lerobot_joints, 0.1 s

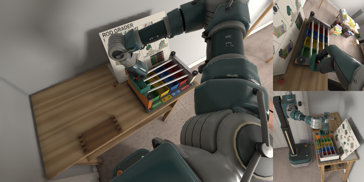R joints 106 51 -123 115 -94 93 -8, 434 -240 137, 6 17 -98, -33 -93 -18, 7, tips 15 34 124, 24 55 125, 6 59 124, -10 43 56, -22 42 51. Torso joints 705. Base. Head -32 59. Camera 111 -41 631, 44 -27 -86, -53 -85 0
{"j1.pos": 105.7, "j2.pos": 50.5, "j3.pos": -123.5, "j4.pos": 115.1, "j5.pos": -93.7, "j6.pos": 93.1, "j7.pos": -7.8, "grip.pos": 8, "thumb_x.pos": 14.9, "thumb_y.pos": 34.4, "thumb_z.pos": 124.1, "index_x.pos": 23.8, "index_y.pos": 54.8, "index_z.pos": 125.2, "middle_x.pos": 5.8, "middle_y.pos": 58.6, "middle_z.pos": 124.3, "ring_x.pos": -9.9, "ring_y.pos": 42.6, "ring_z.pos": 56.2, "little_x.pos": -21.6, "little_y.pos": 41.8, "little_z.pos": 51.4, "t1.pos": 704.6, "forward.pos": 0.0, "left.pos": 0.0, "turn_left.pos": 0.0, "pan.pos": -32.0, "tilt.pos": 58.6}

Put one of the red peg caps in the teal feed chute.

{"j1.pos": 105.7, "j2.pos": 50.5, "j3.pos": -123.4, "j4.pos": 115.1, "j5.pos": -93.7, "j6.pos": 93.1, "j7.pos": -7.8, "grip.pos": 5, "thumb_x.pos": 14.9, "thumb_y.pos": 33.4, "thumb_z.pos": 124.1, "index_x.pos": 23.8, "index_y.pos": 53.8, "index_z.pos": 125.2, "middle_x.pos": 5.8, "middle_y.pos": 57.6, "middle_z.pos": 124.3, "ring_x.pos": -10.0, "ring_y.pos": 42.8, "ring_z.pos": 55.9, "little_x.pos": -20.8, "little_y.pos": 41.0, "little_z.pos": 52.2, "t1.pos": 704.6, "forward.pos": 0.0, "left.pos": 0.0, "turn_left.pos": 0.0, "pan.pos": -32.0, "tilt.pos": 58.6}
